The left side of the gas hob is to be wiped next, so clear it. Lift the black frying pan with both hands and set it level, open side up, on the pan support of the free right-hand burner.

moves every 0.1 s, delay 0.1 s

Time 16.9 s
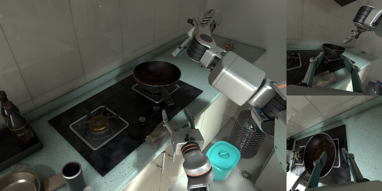C538 R549644533438578503551538577060e557599453 L531650409485501599599501515081e540656261

hold
hold
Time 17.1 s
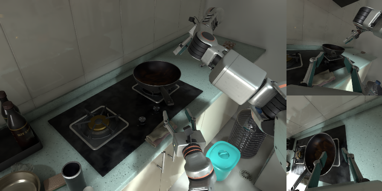C538 R550642533438578503551538577060e558596454 L531649407485501599599500515081e539654258

R500499500 L500499500
hold
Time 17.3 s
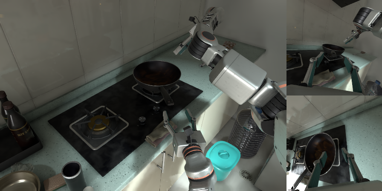C538 R550641533438578503551538577060e558596454 L531648407485501599599500515081e539654258

hold
L500500500
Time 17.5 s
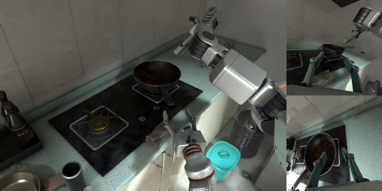C538 R550641533438578503551538577060e558596454 L531648407486501599599501514081e539654258

hold
hold
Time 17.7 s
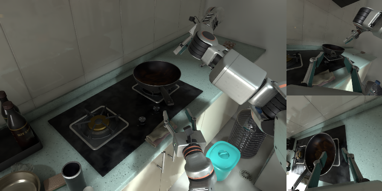C538 R550641533438578503551538577060e558596454 L531648407486501599599501514081e539654258

hold
hold
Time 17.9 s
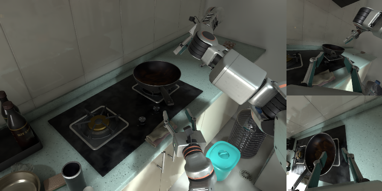C538 R550641533438578503551538577060e558596454 L531648407486501599599501514081e539654258

hold
hold
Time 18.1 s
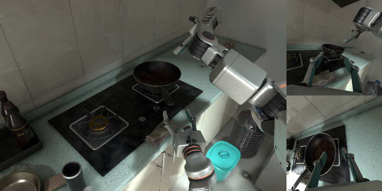C538 R550641533438578503551538577060e558596454 L531648407486501599599501514081e539654258

done
